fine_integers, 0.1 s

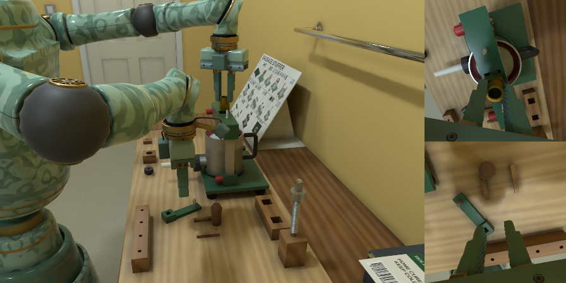R 442 -200 113, 0 0 -100, 0 -100 0, 25. L 570 -4 253, 0 2 -100, 86 -50 -1, 21. Base. Camera 412 -822 485, 14 91 -39, 99 -15 -1
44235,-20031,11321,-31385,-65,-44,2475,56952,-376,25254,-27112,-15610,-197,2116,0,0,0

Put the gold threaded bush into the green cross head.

44210,-20041,11330,-31391,-62,-47,2475,56959,-328,25039,-27145,-15578,-177,0,-12,-4,0
